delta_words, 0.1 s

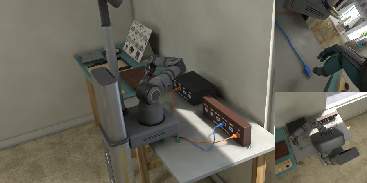R -75 997 1894, -5 100 6, -79 0 -61, 28, tips 12 19 105, 20 60 105, 5 60 106. Base. Camera 1080, -5 46 89, 99 12 0

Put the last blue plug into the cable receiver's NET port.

R left 2 down 3 away 2 ccw 1 close 1t500500500i500500500m500500500 B500500500
